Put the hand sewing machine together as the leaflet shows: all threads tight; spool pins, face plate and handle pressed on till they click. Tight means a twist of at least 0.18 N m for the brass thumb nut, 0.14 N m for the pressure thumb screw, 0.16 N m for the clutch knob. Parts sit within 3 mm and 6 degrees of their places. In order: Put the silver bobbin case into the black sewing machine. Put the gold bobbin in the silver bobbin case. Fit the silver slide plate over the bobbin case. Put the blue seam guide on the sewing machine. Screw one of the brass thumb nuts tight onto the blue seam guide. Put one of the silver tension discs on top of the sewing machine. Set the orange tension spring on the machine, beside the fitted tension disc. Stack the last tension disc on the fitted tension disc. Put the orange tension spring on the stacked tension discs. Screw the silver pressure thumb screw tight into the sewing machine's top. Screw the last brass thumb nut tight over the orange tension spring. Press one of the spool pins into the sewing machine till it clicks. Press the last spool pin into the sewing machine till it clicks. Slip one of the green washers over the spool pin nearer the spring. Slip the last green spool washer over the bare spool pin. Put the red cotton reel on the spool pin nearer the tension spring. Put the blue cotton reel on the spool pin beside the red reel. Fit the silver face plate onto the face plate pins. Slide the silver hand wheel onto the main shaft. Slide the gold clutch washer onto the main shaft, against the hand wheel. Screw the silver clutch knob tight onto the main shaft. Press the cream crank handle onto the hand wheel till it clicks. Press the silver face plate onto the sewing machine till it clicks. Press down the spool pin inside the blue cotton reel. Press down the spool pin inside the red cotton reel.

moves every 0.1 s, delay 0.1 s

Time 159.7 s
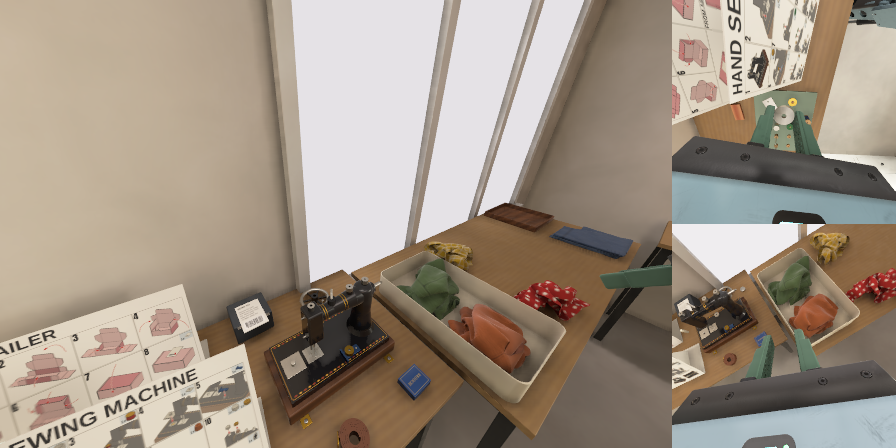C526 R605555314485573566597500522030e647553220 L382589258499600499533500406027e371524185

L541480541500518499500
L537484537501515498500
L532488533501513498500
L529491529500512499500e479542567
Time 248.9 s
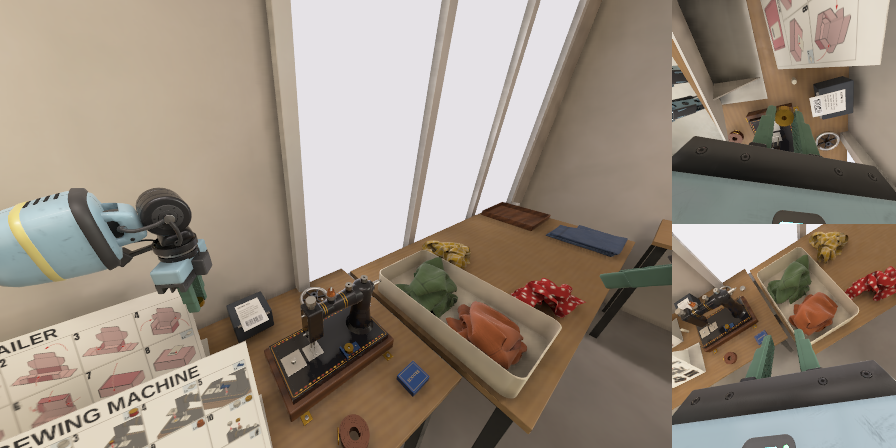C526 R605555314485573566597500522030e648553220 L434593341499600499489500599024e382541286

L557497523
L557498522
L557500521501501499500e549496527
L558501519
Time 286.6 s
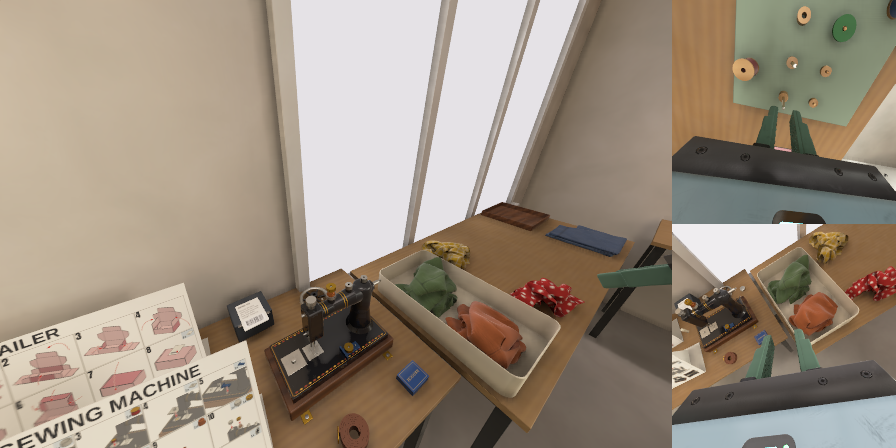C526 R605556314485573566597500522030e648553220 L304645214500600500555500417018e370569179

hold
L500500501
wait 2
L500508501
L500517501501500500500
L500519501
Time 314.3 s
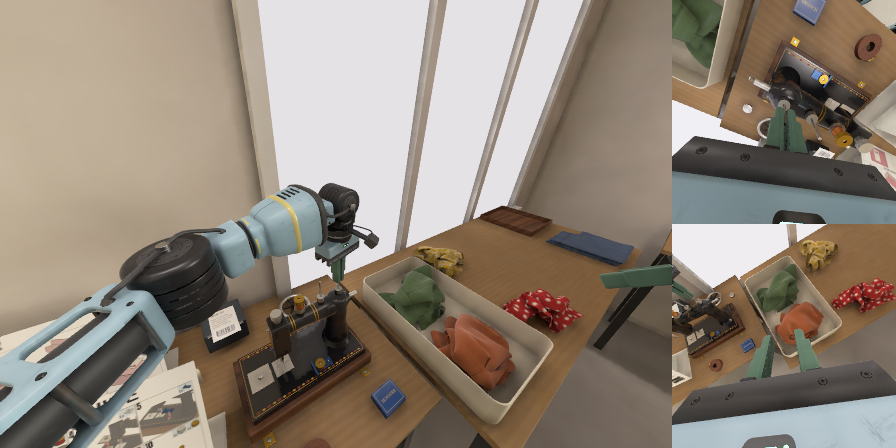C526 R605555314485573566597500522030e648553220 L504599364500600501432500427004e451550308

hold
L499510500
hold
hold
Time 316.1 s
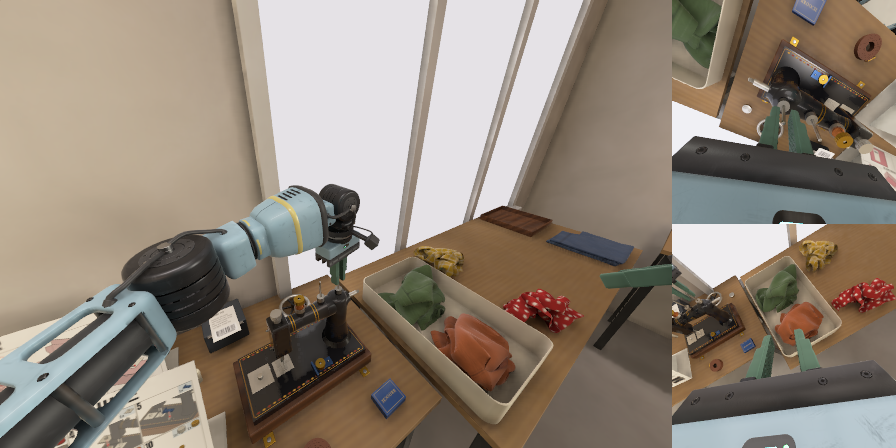C526 R605555314485573566597500522030e648553220 L504599364499600500432500427014e451549308

L497477498
L493476495500498500500
L483479489500495500500
L471484480500494500500
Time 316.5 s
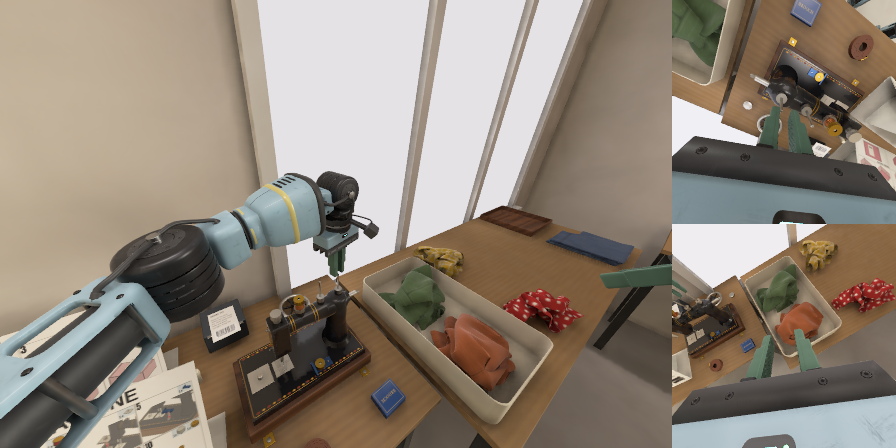C526 R605555314485573566597500522030e647553220 L503590363499600500433500426014e449545308

L460488474499492499531
L453491468499491499500
L451493464499490500500
L450494462499490500500
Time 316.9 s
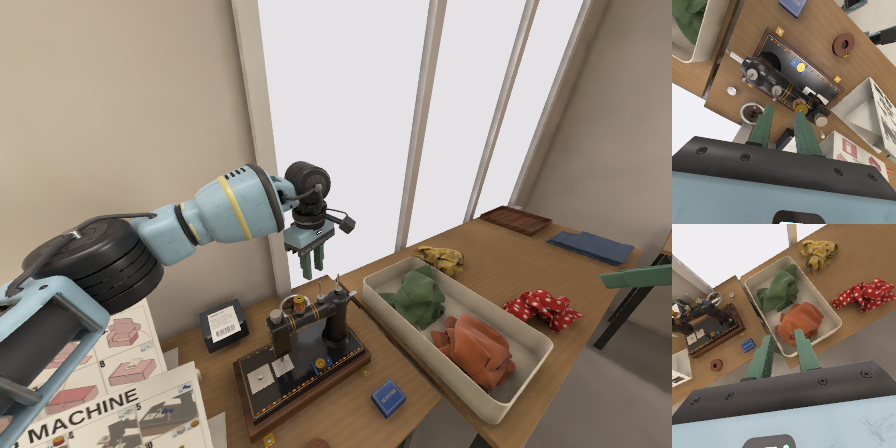C526 R605555314485573566597500522030e648553219 L484584350500600501443501418043e418544306

L450495461499490500500
L450497460499490500500
L450497459499491500500
L451497459499491500500
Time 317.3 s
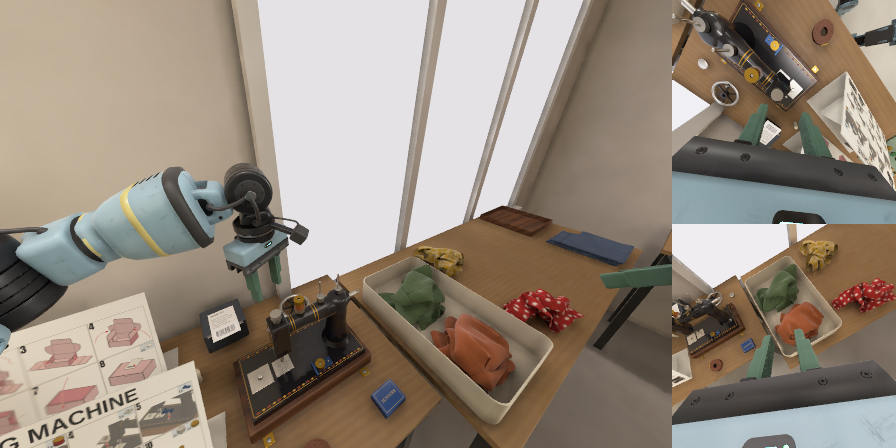C526 R605555314484573566597500522030e648553220 L462582333500600501456501410045e392545295

L452497458499491500500e453499461
L452497458499491501500
L452497457499491501500
L454499456499492500500
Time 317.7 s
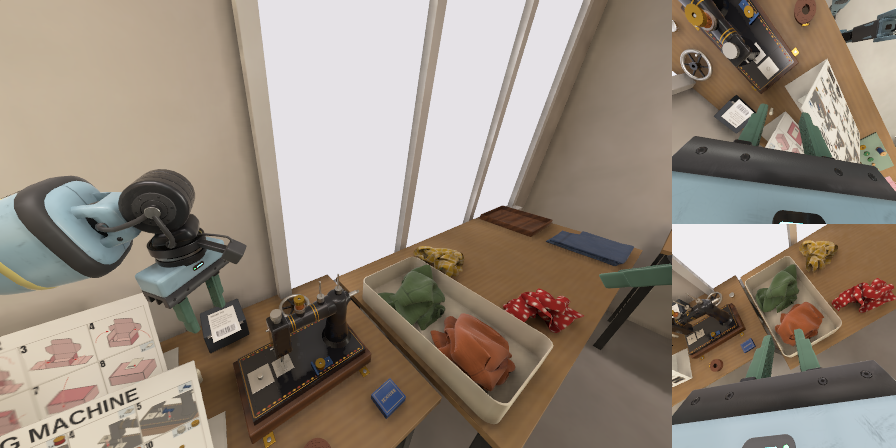C526 R605555314485573566597500522030e648553220 L440581315500600501469501405045e372546276

L454499456499492500500
L454500456499491500500
L454501455499491500500
L455502454499491500500
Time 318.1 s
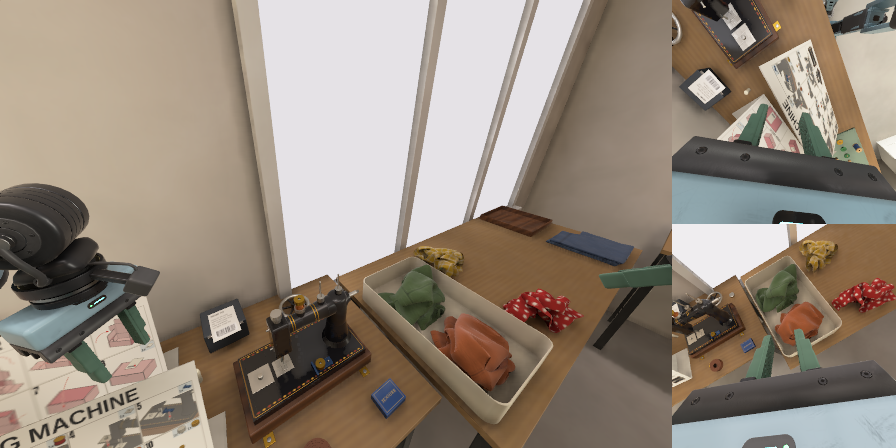C526 R605555314485573566597500522030e648553220 L420580296500600501481501402045e358548248

L456504455499490500500
L456506454499490500500e496511421
L456508454499490500500
L458512456500489500500e515505418
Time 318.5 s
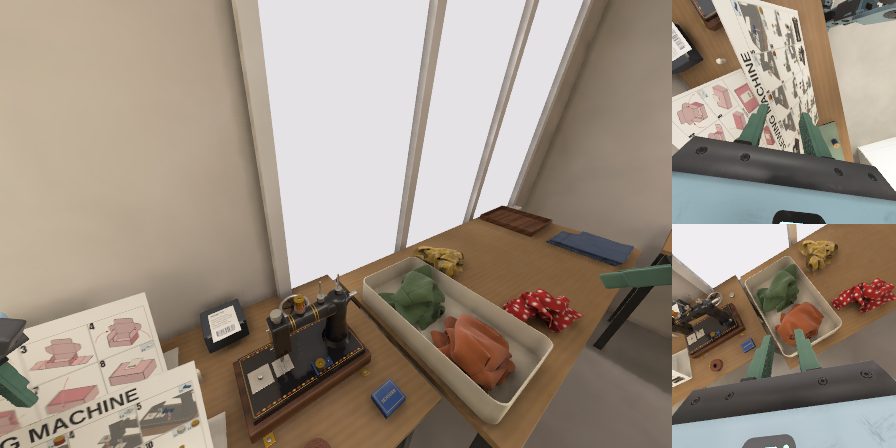C526 R605555314485573566597500522030e648553220 L400582275501600500496500400045e356553213

L457514456500488501500e525490415
L457517457499488501500e533483422
L456519458500487501500
L457523460500486501500
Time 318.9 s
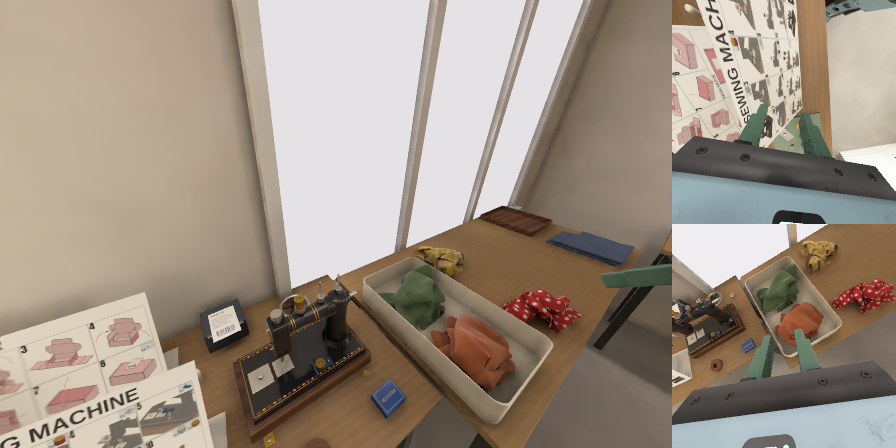C526 R605555314485573566597500522030e648553220 L383588259501600500512500401045e365549186

L457526462500485501500
L457530463500484501500
L458533465500483500500e522509477
L458535467500481500500e515512485
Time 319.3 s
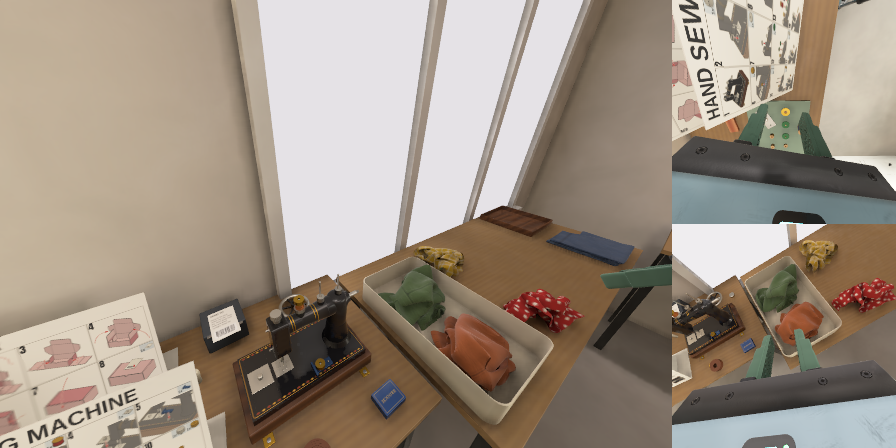C526 R605555314485573566597500522030e648553219 L362602240501600500537500407045e382551164

L459536470499481501500e510511491
L459538471499480501500e506512496
L459540474500479501500e502515500
L460541475500478501500e495507504
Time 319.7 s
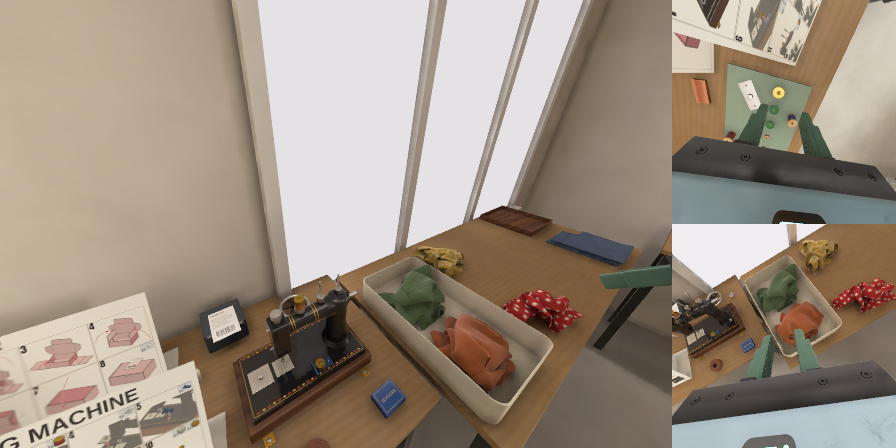C526 R605555314485573566597500522030e648553220 L346616228501600500559499420045e384555161

L461543477500478500500e487490510
L461544479500477500500e479480518
L462546481500476501500e476487524
L464547483500477501500e479508523
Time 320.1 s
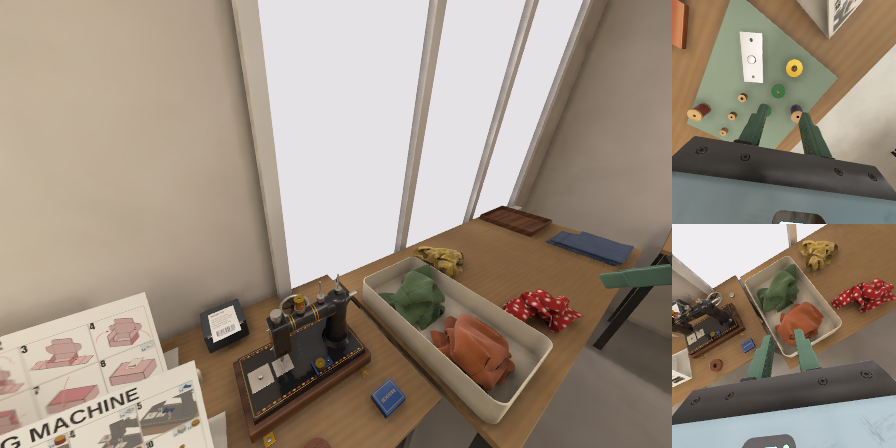C526 R605555314485573566597500522030e648553220 L329635217501600500583499444045e379553166

L469545486500478501500e483523521
L479537492501482501500e489524516
L489527498500488501500e493518512
L495513502500494501500
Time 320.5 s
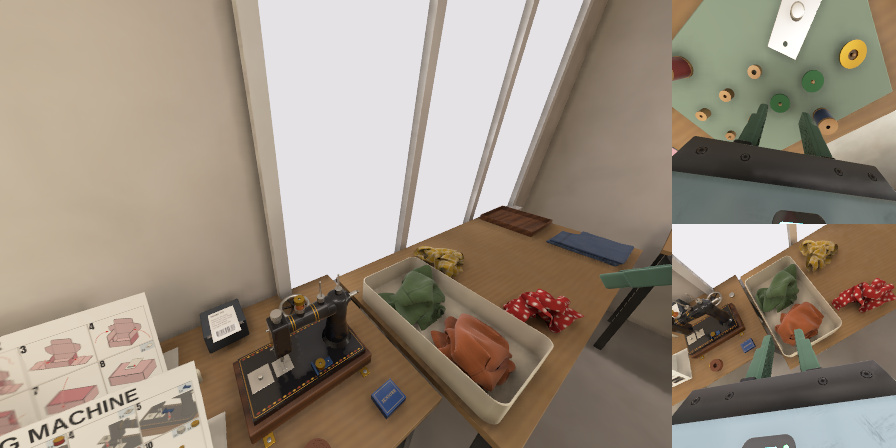C526 R605555314485573566597500522030e648553220 L316655209501600500597499475045e372561175

hold
L500500501
hold
L500502501
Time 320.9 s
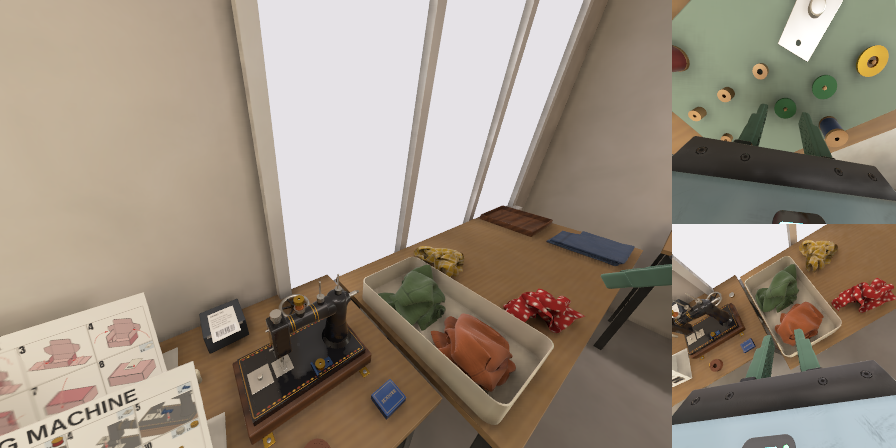C526 R605555313485573566597500522030e648553219 L315657210500600500598500478045e371562176

L501509502
L502513502
L501509501
L500504500
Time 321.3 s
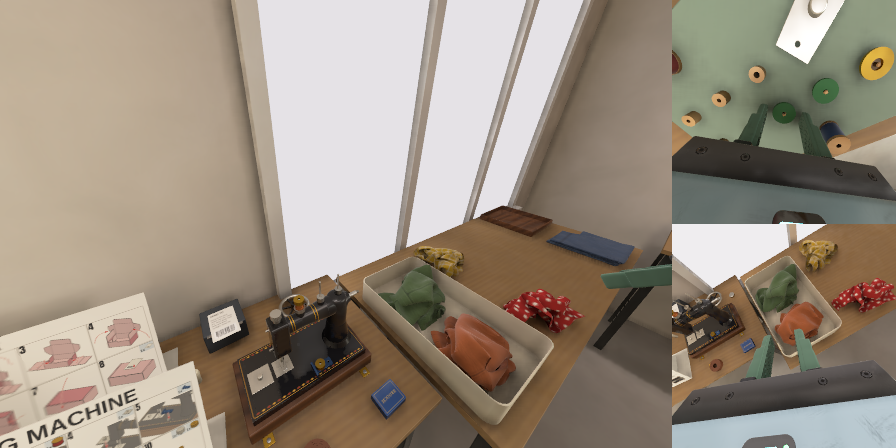C526 R605555313485573566597500522030e648553219 L315661211500600500598500478045e371564176

hold
hold
L500500500500500500483
hold
hold
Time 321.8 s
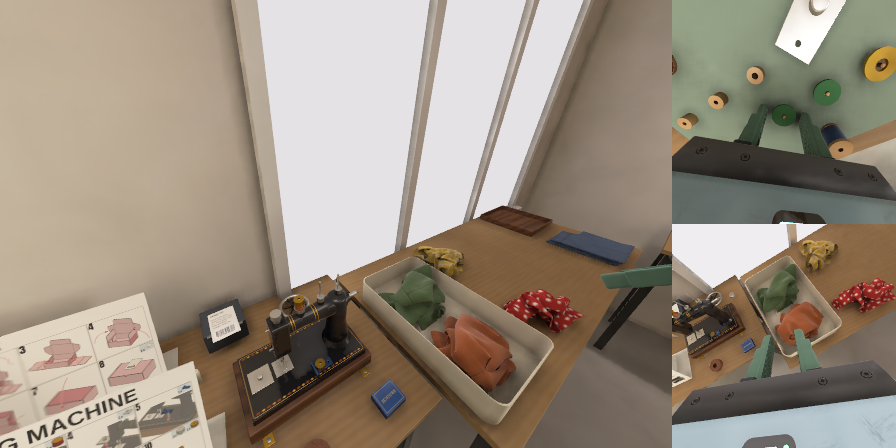C526 R605555313485573566597500522030e648553219 L315662211500600500598500478036e371564177

hold
hold
L500500500500500499496
hold
hold
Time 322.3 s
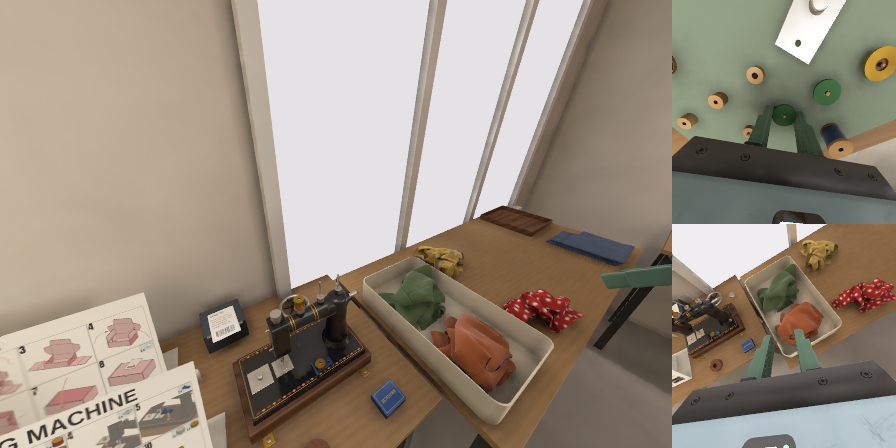C526 R605555313485573566597500522030e648553219 L315662210501600500598499478030e371564177

L501491501500501501500
L503480502500502501500
L511472504500503500500
L519467507500504499500e510478484
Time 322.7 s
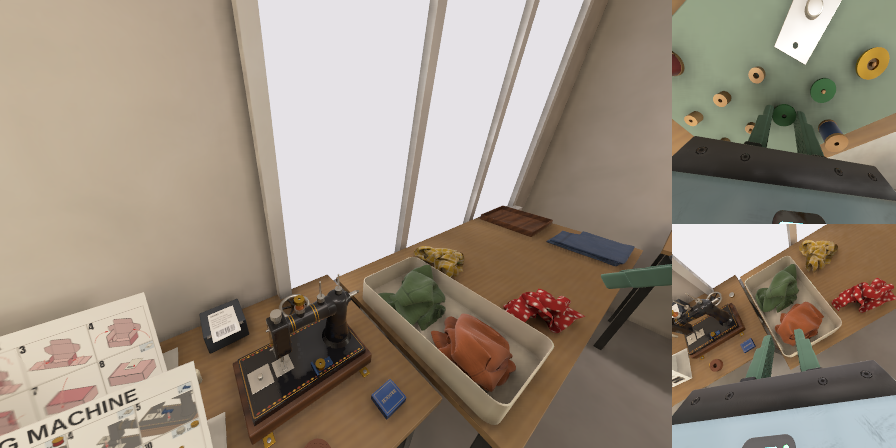C526 R605555313485573566597500522030e648553219 L316656211500600500597500476030e372558174

L527461512500505499500e514475482
L533456516500506500500e513463486
L537455520500507500500e512457492
L539456523500508499500e513464492
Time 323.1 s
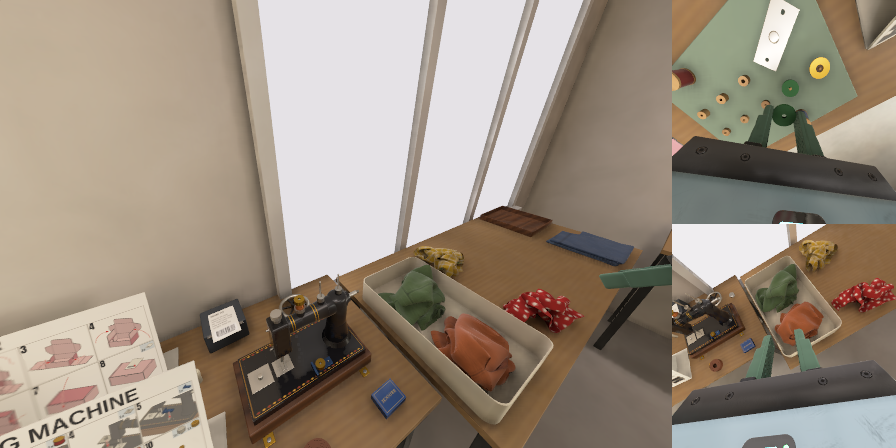C526 R605555314485573566597500522030e648553220 L329638217499600500595501468030e378543168

L539458524500509499500e513473493
L538459525501509499500e511478494
L539460527500509499500e508481498
L539461530500510499500e505484501
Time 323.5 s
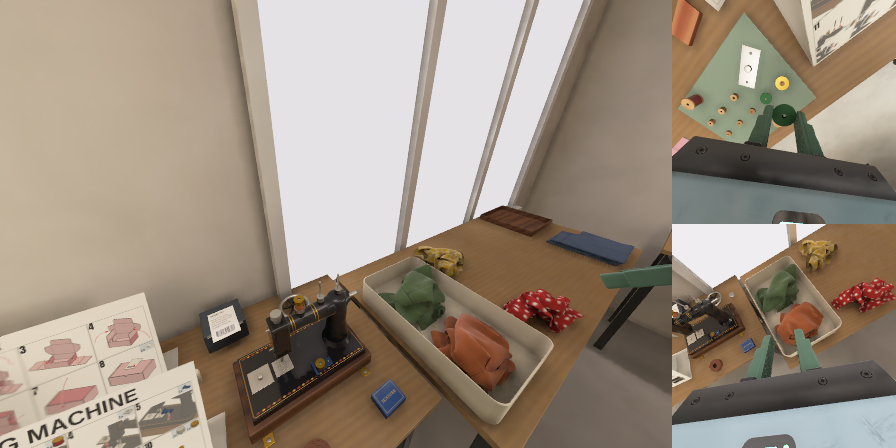C526 R605555314485573566597500522030e648553220 L346619228499600500590501455030e383533166

L540464533500511499500e500492503
L539465534500511499500e494498506
L539467535500512499500e488498512
L540469537500513499500e482497519
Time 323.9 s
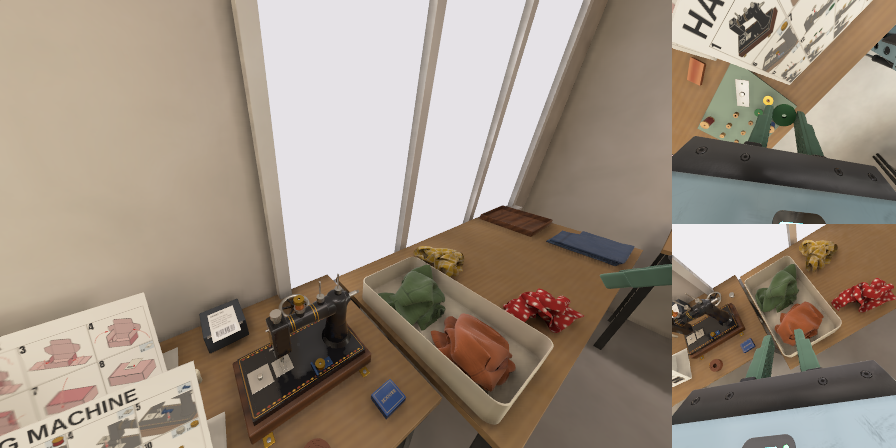C526 R605555314485573566597500522030e647553220 L363603241499600500581500441030e381530169

L541472540501514499500
L541474541501514499500
L542477542500514499500
L542480543500515499500
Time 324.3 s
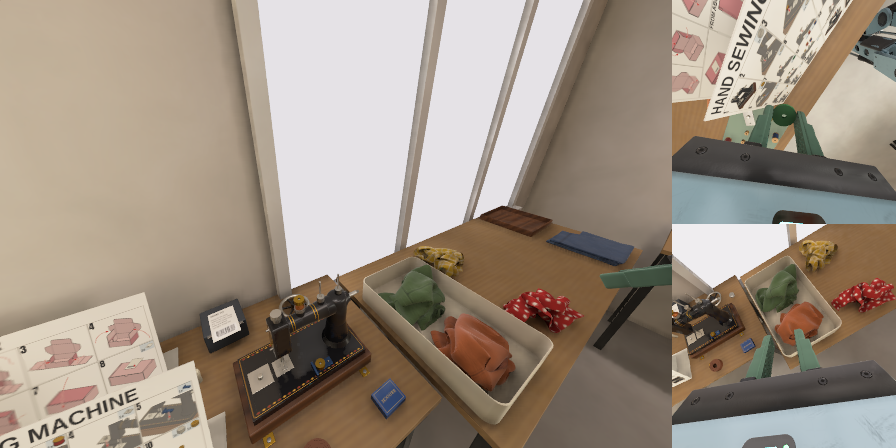C526 R605555314485573566597500522030e648553220 L381591258499600500567501426030e369529184

L541483542500515499500e465517563
L539485541500515499500e469525572
L536488537500513499500e476531574
L533491533500512499500e484538573
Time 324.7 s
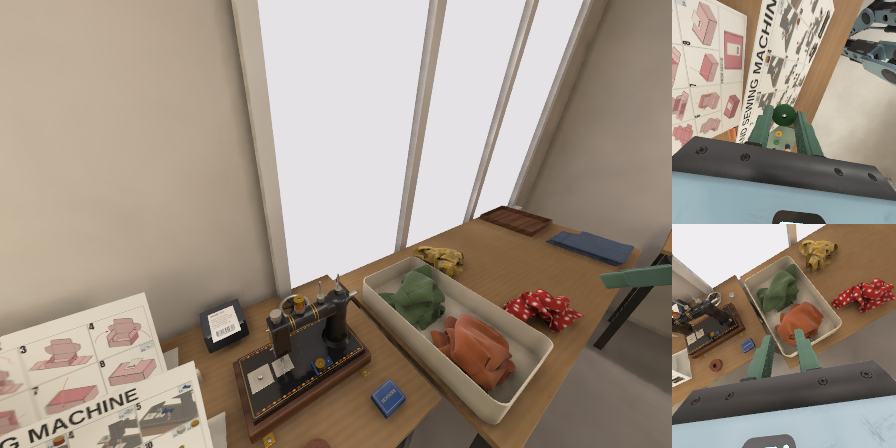C526 R605555314485573566598500522030e648553220 L399583275499600500548500412030e356539215

L531493531500511499500
L531495531500511499500e505544578
L533495533500512500500e514531575
L536495535500513500500e521514569
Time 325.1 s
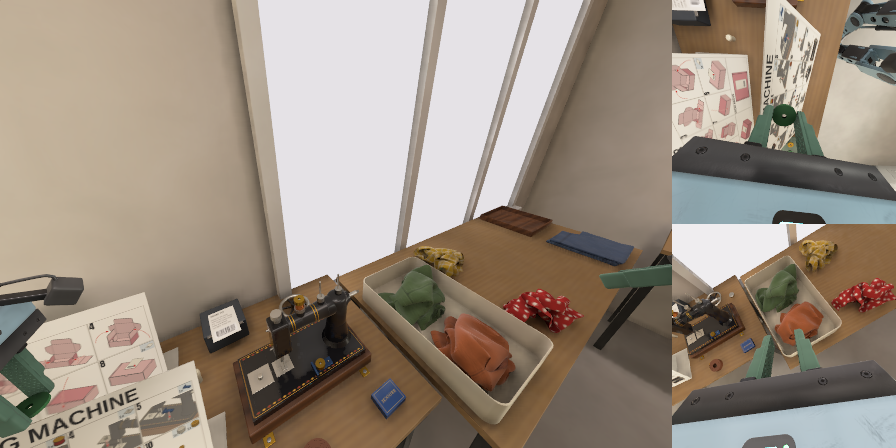C526 R605555314485573566598500522030e648553220 L411580287500600500535500406030e356553240

L541495539501514500500e526500563
L544497541501515500500e529489557
L546499542501516500500e531481550
L546501543500515499500e532476544
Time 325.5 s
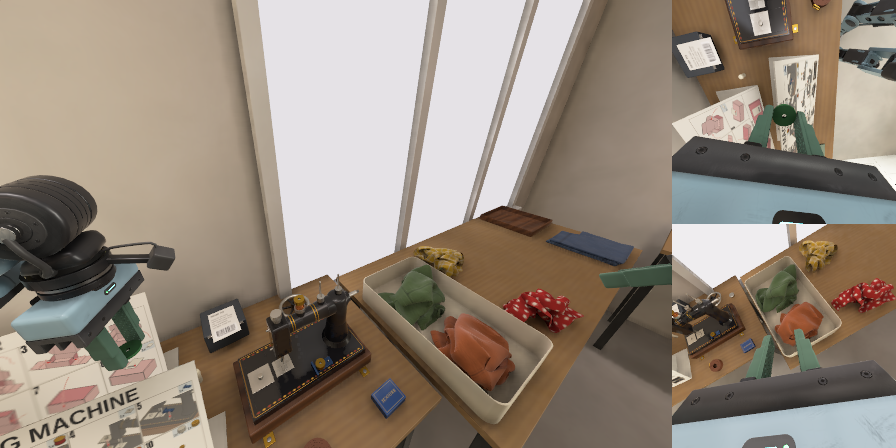C526 R605555314485573566598500522030e648553220 L431578306499600500511500401030e371553275

L547501543501515499500e534471538
L547504542501514499500e538478537
L547504541501514499500e542490536
L546507540500513499500e546499534
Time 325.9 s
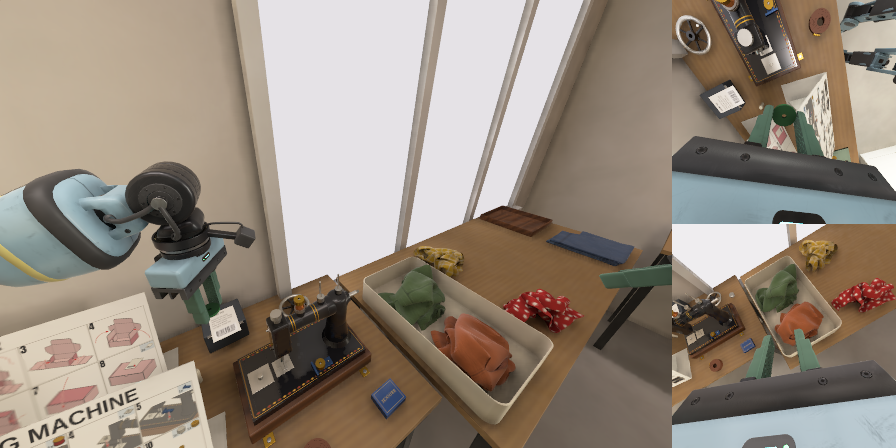C526 R605555314485573566598500522030e648553220 L452579324499600500489500401030e388543292

L547508540501513499500
L547511539501513499500
L547514539501512499500
L547515538501512499500
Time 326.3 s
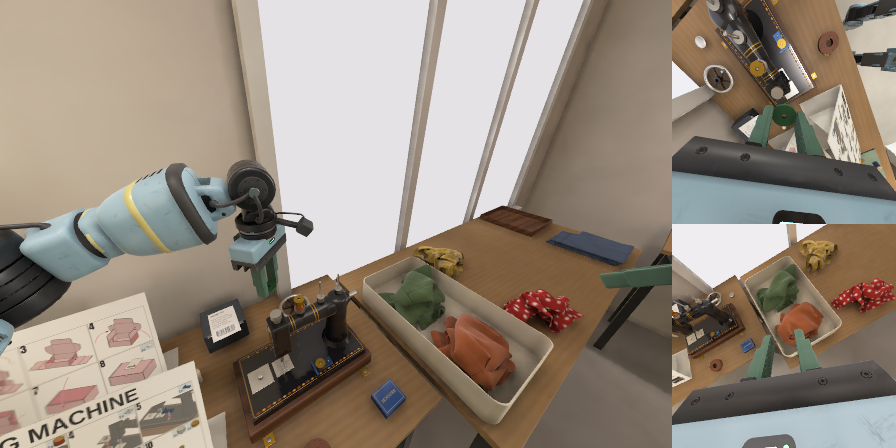C526 R605555314485573566598500522030e648553220 L470582339499600500472500404030e405544301

L543517534501511499500
L535518527500509499500
L523518518500507499500
L511516510501505499500
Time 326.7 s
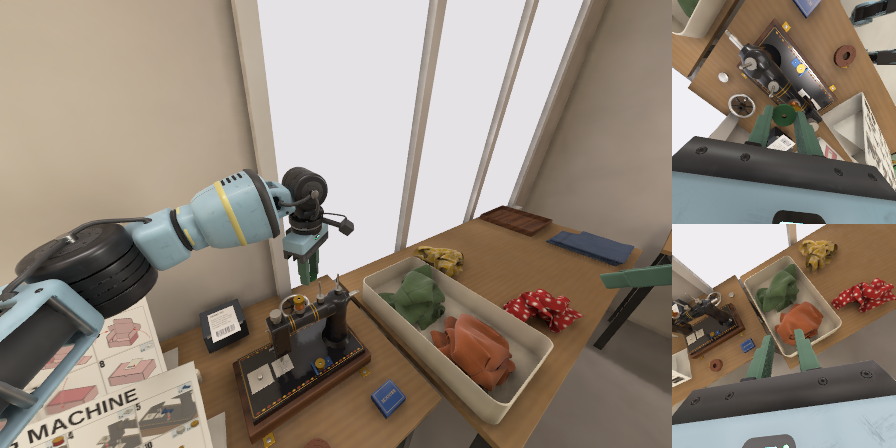C526 R605555314485573566598500522030e647553220 L490589354499600500455500410030e431546308

L503510504
L501504501
hold
hold
